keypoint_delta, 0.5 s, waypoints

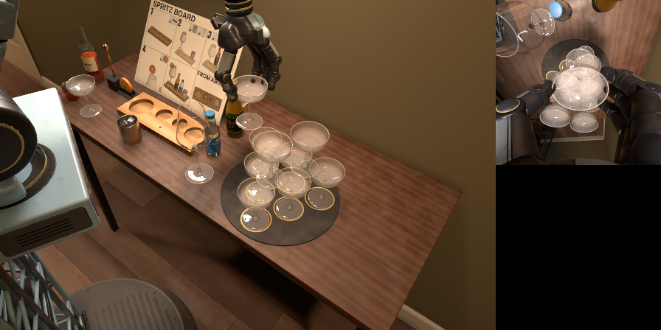R 2 549 793, 11 99 -13, 76 0 65, 81, tips 0 -50 177, 30 43 179, 0 54 179, -30 46 179. Base. Camera 832, 0 72 69, 100 0 0

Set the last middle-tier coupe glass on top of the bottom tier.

R565528444508500512492499485t500507500i500497500m500494500r500497500
